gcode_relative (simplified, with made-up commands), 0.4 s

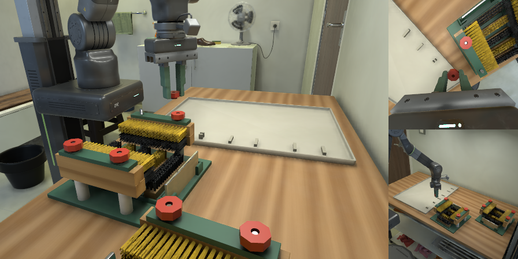R 450 -234 143, 1 0 -100, -56 -83 0, 27. Base. Camera 693 -799 301, -30 88 -38, 95 32 -1

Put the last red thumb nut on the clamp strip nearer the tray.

G91 G1 X-46.2 Y-52.0 Z3.6 A0.2 B0.2 C8.4 S15.4
